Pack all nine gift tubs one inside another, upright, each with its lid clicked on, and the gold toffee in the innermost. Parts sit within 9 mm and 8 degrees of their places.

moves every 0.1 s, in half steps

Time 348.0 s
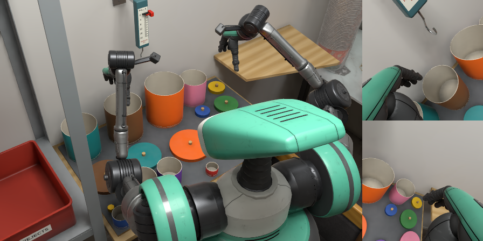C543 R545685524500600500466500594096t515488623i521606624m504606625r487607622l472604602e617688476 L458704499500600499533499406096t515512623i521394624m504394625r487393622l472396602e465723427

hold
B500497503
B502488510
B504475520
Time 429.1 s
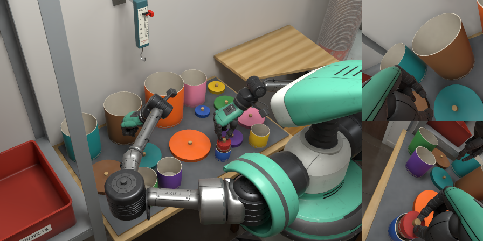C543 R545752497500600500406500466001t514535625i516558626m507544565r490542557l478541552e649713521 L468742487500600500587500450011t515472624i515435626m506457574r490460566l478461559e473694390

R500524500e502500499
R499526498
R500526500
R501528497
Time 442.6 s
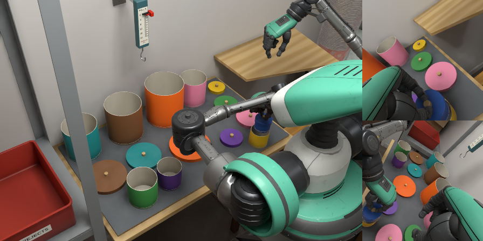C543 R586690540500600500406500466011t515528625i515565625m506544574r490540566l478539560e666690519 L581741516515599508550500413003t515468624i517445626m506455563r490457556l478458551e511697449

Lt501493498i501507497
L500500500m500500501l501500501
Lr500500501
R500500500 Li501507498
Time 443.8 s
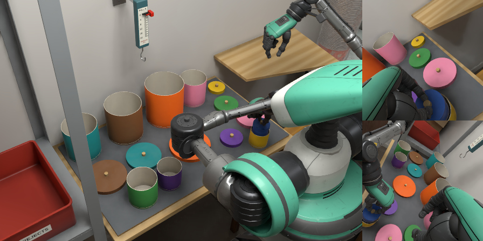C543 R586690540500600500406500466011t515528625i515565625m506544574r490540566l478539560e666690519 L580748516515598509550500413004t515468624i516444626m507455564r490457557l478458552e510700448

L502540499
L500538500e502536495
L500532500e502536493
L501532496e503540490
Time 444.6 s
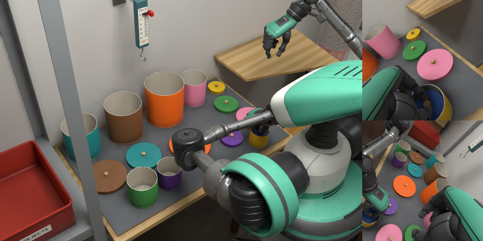C543 R586690540500600500406500466011t515528625i515565625m506544574r490540566l478539560e666690519 L580759515515599509550500413004t515469624i516444626m507455565r490457557l478458552e512712446

Lt500501500m500500499
Lt500502500i500498500
Lt500503500i499497500
L500502500t500505500i499494500m500500501
Lt500506500i499490500m500502504r500502504l500502503
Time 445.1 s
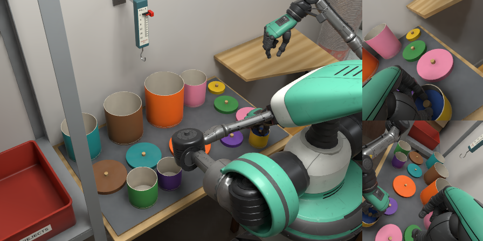C543 R586690540500600500406500466011t515528625i515565625m506544574r490540566l478539560e666690519 L580759515515598509550500413008t515471624i516441625m507455564r490457557l478458552e512712446

Lt500506500i499489499m500501503r500501504l500501503
Lt500506501i499491500m500502505r500500504l501502505
Li499494500m500502504r500500503l501501504
L499494498t500501500i500498500m500500507r500501505l501501504
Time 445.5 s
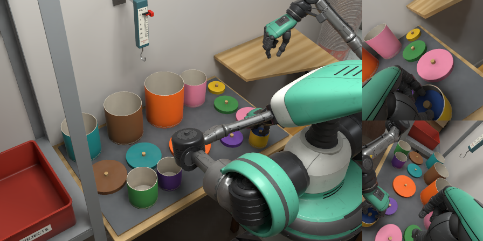C543 R586690540500600500406500466011t515528625i515565625m506544574r490540566l478539560e666690519 L580759516515599509550500413016t515475624i515431625m507458570r490459563l479461558e512712446

L499486498t500494499i501505499m500499504r500501503l500500502
L500476500t501487497i502512498m500498499r500500499l500500498
L500472500t501484496i502514497m500500497r500500497l501500497
L500478500t499502501i499498501m499500502r500501501l500500501
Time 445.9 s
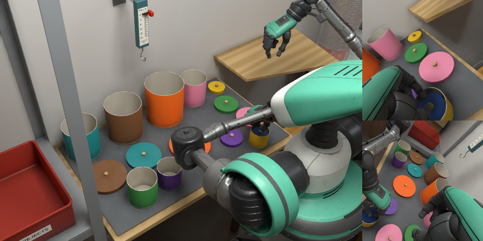C543 R586690540500600500406500466011t515528625i515565625m506544574r490540566l478539560e666690519 L580755515515598509550500413000t516463621i517442623m507457571r490459563l479461557e511711446

Lt499505502i499495502m499500503
Lt500501501i500500501m500499501r500500501l500500501
Lt500504501i499498501m500499501r500500501l500500501
L500498500m500500501
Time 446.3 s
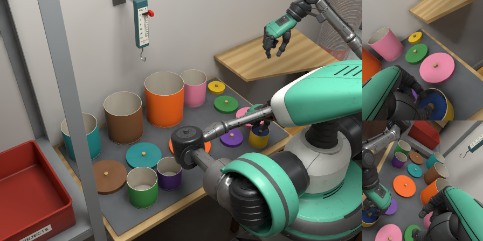C543 R586690540500600500406500466011t515528625i515565625m506544574r490540566l478539560e666690519 L580754515515599509550500413007t515468624i516437625m506456574r490460565l478461559e511711446

R491502505500502500500 L500486500
R479506512500504500500 L497472499i500499500
R461520522503508501500 L476462493l501500500
R449538529505512502500 L448458485498498501500
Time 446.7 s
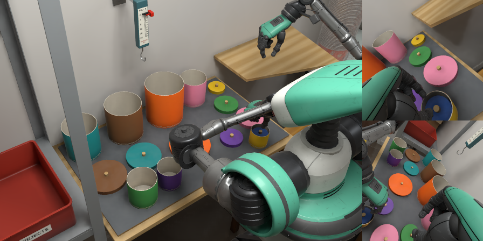C543 R580693543499600501405500470011t515528625i515565625m506544574r490540566l478539560e664691520 L577748515515599509550500413011t515472624i515435625m506457575r490460566l479461560e510709446

R439554537507518502500 L424460476e439478464
R434564540509522501500 L410462473499498503500e431476454
R433570545511526502500 L403464471499498504500e432478446
R436572548514528504500 L400466470497498503500e436484440
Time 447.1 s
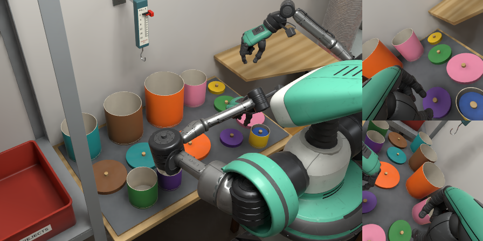C543 R567706552499600507401500485011t515528625i515565625m506544574r490540566l478539560e658695522 L558740509513599508551501414011t515472624i515435625m506457575r490460566l479461560e496705437

R442570552514530504500 L400466470497496503500e439482437
R447574555513530502500e475516507 L402468469497496503500e445482435
R451572560515532501500 L403466471498496505500e451480433
R455572565515532501500 L401466471496496506500e456480431
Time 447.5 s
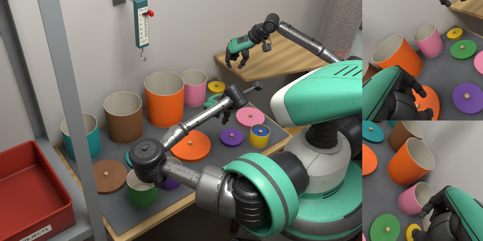C543 R556721565501599516400500507011t515528625i515565625m506544574r490540566l478539560e652698523 L538734502510599507554501416011t515472624i515435625m506457575r490460566l479461560e484701423

R460574567515532499500 L400468470495496504500e459480427
R465574570515532499500 L402468469497496503500
R470574572514530497500 L401468471498496505500
R474570575514530497500 L401466471498496505500
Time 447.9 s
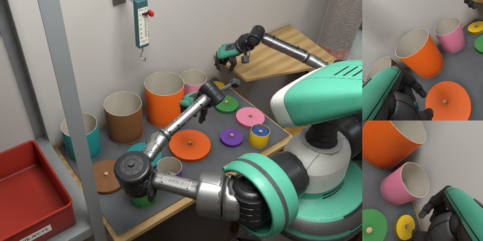C543 R549736580508597523404501529011t515528625i515565625m506544574r490540566l478539560e644702525 L517727496507600505556500417011t515472624i515435625m506457575r490460566l479461560e477697408

R477574574514528497500 L401468471496496506500
R482580570514526497500 L402468469495496504500
R487582560512522498500 L402468469497496503500e489480438
R491580546509518497500 L400466470498496505500e493480443
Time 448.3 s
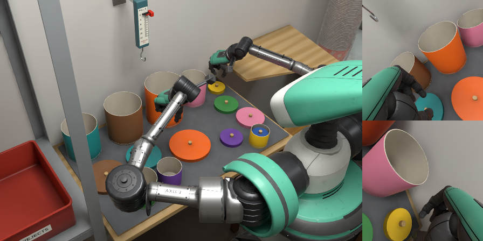C543 R546753593514595528411500545011t515528625i515565625m506544574r490540566l478539560e633707524 L496720490504600503558500419011t515472624i515435625m506457575r490460566l479461560e474694394

R493568528506514498500 L400466470498496505500e496482446
R496550514504510501500 L403466471497496503500
R500530506504504501500 L403468471497496503500
L402468469
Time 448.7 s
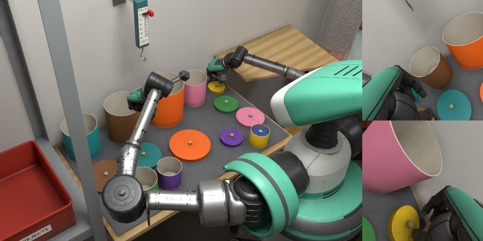C543 R545762596517594530413500550011t515528625i515565625m506544574r490540566l478539560e627711523 L475713483502600501560499420011t515472624i515435625m506457575r490460566l479461560e473691384

L405468472499498504500
L412472474
L431476478499498503500
L450482484
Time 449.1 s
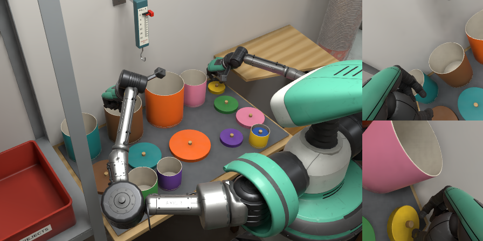C543 R545762596517594530413500550011t515528625i515565625m506544574r490540566l478539560e628711523 L459708478501600500561500421011t515472624i515435625m506457575r490460566l479461560e473690379

L471490491
hold
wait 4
L502500499
hold
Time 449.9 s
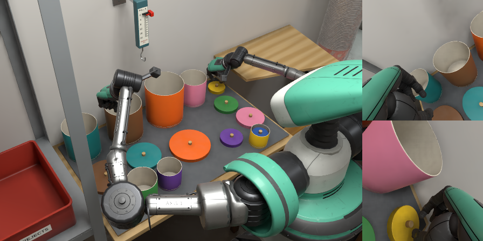C543 R545762597517594530413499550011t515528625i515565625m506544574r490540566l478539560e628711523 L456707478500600500561500421011t515472624i515435625m506457575r490460566l479461560e473690379

hold
hold
R499500498e497510497
Re493526492
Re490536489
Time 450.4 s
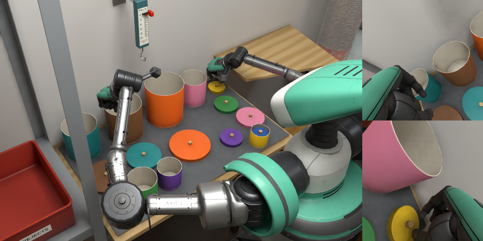C543 R545762596517594530413499550011t515528625i515565625m506544574r490540566l478539560e627713522 L457707478500600500561500421011t515472624i515435625m506457575r490460566l479461560e473690379

Re486538486
Re484538484
Re481536481
Re478536480
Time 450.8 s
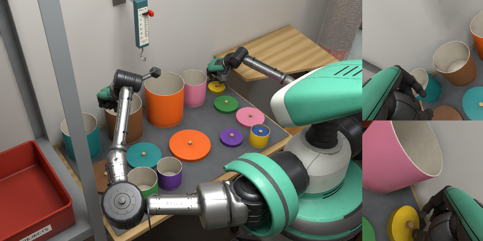C543 R545762596516594530413499550011t515528625i515565625m506544574r490540566l478539560e624721519 L457707478500600500561500421011t515472624i515435625m506457575r490460566l479461560e473690379

R500498500e476534479
Re473532478
Re470530477
Re469526477
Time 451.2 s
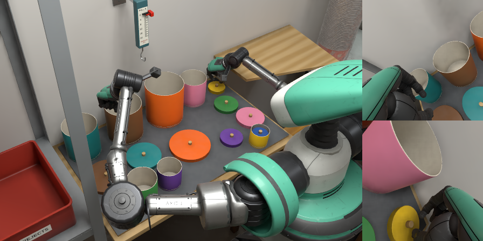C543 R545762597516594530413499550011t515528625i515565625m506544574r490540566l478539560e619727514 L457707478500600500561500421011t515472624i515435625m506457575r490460566l479461560e473690379

hold
R499500498
hold
hold
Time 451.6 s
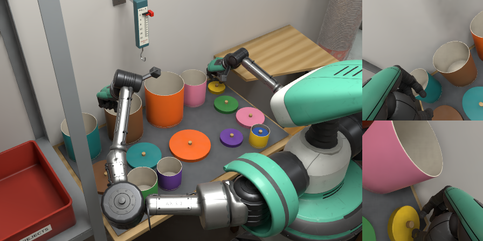C543 R545762596517594530413499550011t515528625i515565625m506544574r490540566l478539560e617730512 L457707478500600500561500421011t515472624i515435625m506457575r490460566l479461560e473690379

R500500500
R503510501
R503520501
R503524501
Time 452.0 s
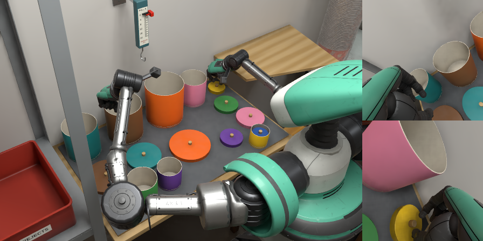C543 R545765597517594530413499550011t515528625i515565625m506544574r490540566l478539560e617730512 L457707478500600500561500421011t515472624i515435625m506457575r490460566l479461560e473690379

R500522500
R500518500
R499514498
hold
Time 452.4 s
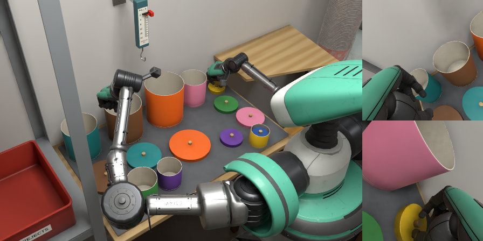C543 R545768597517594530413499550011t515528625i515565625m506544574r490540566l478539560e617731511 L457707477500600500561500421011t515472624i515435625m506457575r490460566l479461560e473690379

hold
Rt500504500i500497500
Rt500506500i500495500
R502504499
Rt501506500i501494500
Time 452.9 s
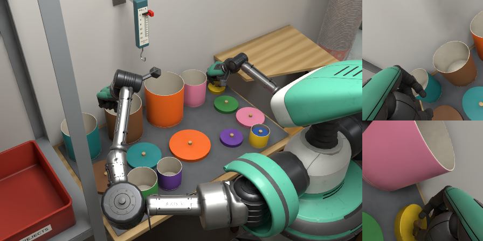C543 R545768597516594530413499550006t515532625i515563626m506544574r490540566l478539560e617731511 L457707477500600500561500421011t515472624i515435625m506457575r490460566l479461560e473690379

R502506499t501500500i501493500
Ri501492499
Rt500500499i501490499
Ri502489498
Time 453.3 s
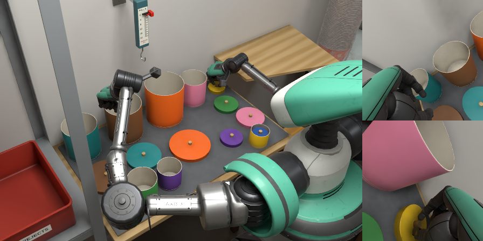C543 R545767597516594531413499550005t515532625i515560627m506544574r490540566l478539560e617731511 L457707477500600500561500421011t515472624i515435625m506457575r490460566l479461560e473690379

Rt500503499i501492498
Rt501509498i502490496m500500499r500500499l501500499
Rt501515496i502486494m500500497r500500497l501500497
Rt501517495i503483493
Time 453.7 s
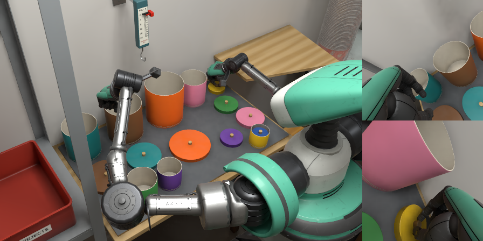C543 R545768597516594531413499550002t515533624i516557626m506544573r490540565l479539559e617731511 L457707477500600500561500421011t515472624i515435625m506457575r490460566l479461560e473690379

R504504499m500500497r500500497l501500497
R503490497497498499500m500500497r500500497l501500497
R507472489497496499500m500500497
R516454467499488498500t502513496i503486495m500500497r500500497l500500498
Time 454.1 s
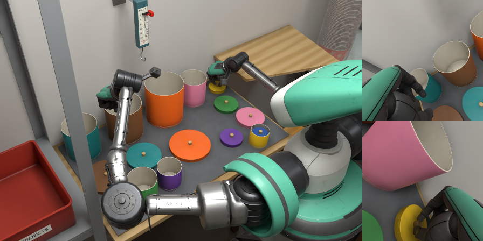C543 R546765596516594530413499549002t514534624i516556626m506544569r490540561l479539555e618731511 L456707478500600500561500421011t515472624i515435625m506457575r490460566l479461560e473690379

R530450441500478500500t502509498i502491497m500500497r500501497l500500498
R539456418500470500500t502510497i502489496m500500497l500500498
R543464411498464501500t502512496i501487495m500500497r500501498l500501498
R543474411497462499500t502514496i502486495m500500497r500501498
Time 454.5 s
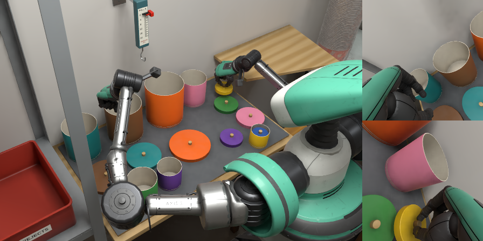C543 R552756581510594534405499531002t515533624i517556626m507544566r490541558l479539553e632737509 L457707477500600500561500421011t515472624i515435625m506457575r490460566l479461560e473690379

R540478416497462499500t502516495i502485494
R538482421497462499500i502484494m500501498r499501499l500501499e559514481
R538484423497460499500i502484494r499501499
R537486423497460499500l500501499
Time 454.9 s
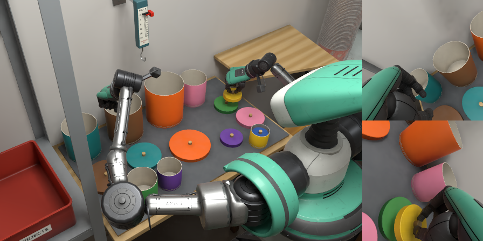C543 R560752564501594535400500504002t515534624i516556626m507545563r490542557l478541551e646740505 L456707478500600500561500421011t515472624i515435625m506457575r490460566l479461560e473690379

R537486425497462499500
R537486425498462501500
R537486425498460501500
R537488423497460499500
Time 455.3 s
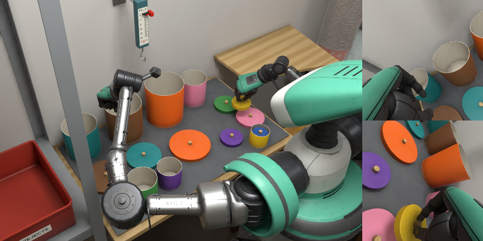C543 R567750548491593534403500476002t515534624i516556626m507545563r490542556l478541551e657740501 L457707478500600500561500421011t515472624i515435625m506457575r490460566l479461560e473690379

R538488421497462499500e541500477
R540490416497462499500e541502473
R543490411497462499500e544502468
R544492408497464499500
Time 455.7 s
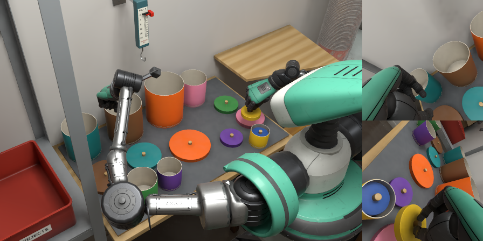C543 R575748531483594531413500451002t515534624i516556626m507545563r490542556l478541551e667740495 L457707478500600500561500421011t515472624i515435625m506457575r490460566l479461560e473690379

R543498411498468501500
R533508431497478499500
R522512454497486499500t503516494i502485494r500501500
R511510477
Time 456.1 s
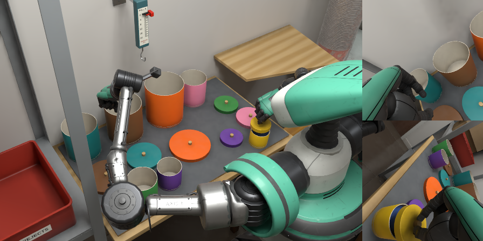C543 R582748516478594527423500437002t515534624i516556626m507545563r490542556l478541551e674741487 L457707477500600500561500421011t515472624i515435625m506457575r490460566l479461560e473690379

Rt503512496i502489496
Rt502507498i501493498
Rm500500501l500500501
R499500498r500500501
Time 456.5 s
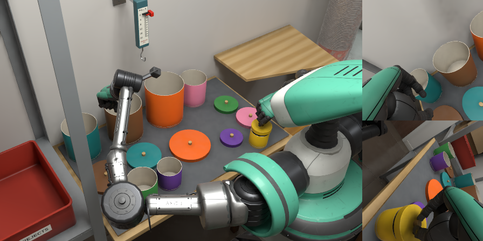C543 R582749515478594526423500436003t516534624i516557626m507545563r490543556l478541551e674741486 L457707478500600500561500421011t515472624i515435625m506457575r490460566l479461560e473690379

R497506499
R496514499
R497518499
R500516500
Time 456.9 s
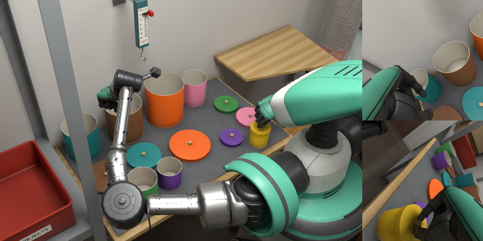C543 R581752515478594526423500436003t516534624i516558626m507545564r490543557l478541552e675741486 L457707478500600500561500421011t515472624i515435625m506457575r490460566l479461560e473690379

R500518500
R500520500
R500520500
R499518498
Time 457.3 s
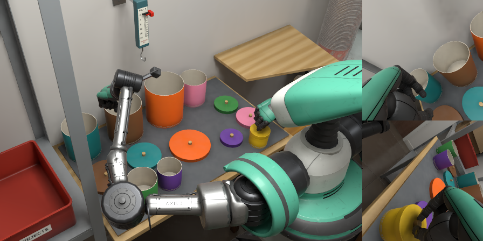C543 R581755515478594526423500436003t516533624i516557626m507545564r490543557l478541552e675742484 L457707477500600500561500421011t515472624i515435625m506457575r490460566l479461560e473690379

R500522500t500510497i501491497
R500526500t501512497i502490497
Rt500513496i502487495r500500499
R501526502t500514496i502486495m500500499l501500499
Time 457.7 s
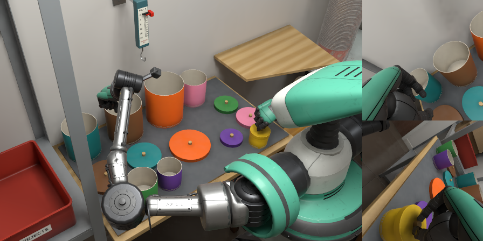C543 R581755515477593528423500437003t516532624i516556626m507545564r490543557l478541552e676742483 L457707477500600500561500421011t515472624i515435625m506457575r490460566l479461560e473690379

Rt501516495i503485494
Rt501517495i503484494
hold
R501516502
R501506502
R499490503
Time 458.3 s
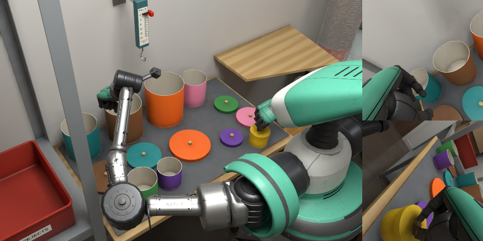C543 R581755515477594527423500436003t516533624i516556626m507545563r490543556l478541551e675742483 L457707477500600500561500421011t515472624i515435625m506457575r490460566l479461560e473690379

R495472498499498498500e488500519
R476452487t501514496i502486495r500501499
R456444471t500509498i501490497
R433448460t501507498i501492497r499500500
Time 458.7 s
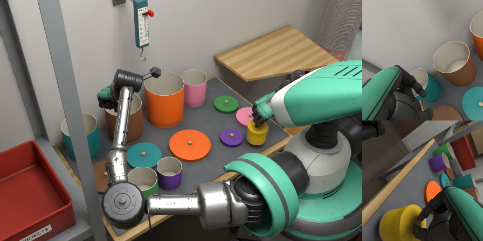C543 R577747512478594526423500436002t515533624i516556626m507545563r490543556l478541551e671741490 L457707477500600500561500421011t515472624i515435625m506457575r490460566l479461560e473690379

R417458451t501509497i502490496m500500501r500500501l500500501
R409468445t501511497i502489496e410510545
R407474442t501513496i502488495m499500500e399516532
R407478442t502514496i502486495m500500499r500500499e394514523
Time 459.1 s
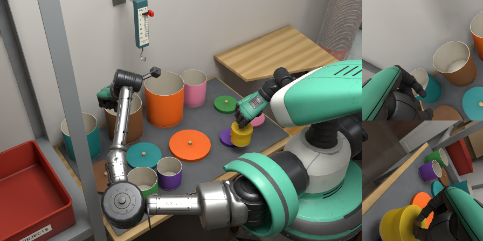C543 R559740501479594526423501436003t515533624i516556626m506545564r490543557l478541552e653742501 L457707478500600500561500421011t515472624i515435625m506457575r490460566l479461560e473690379

R407478442t502516495i502485494l500500499
R407478442i502484494
R405478442
R405478442
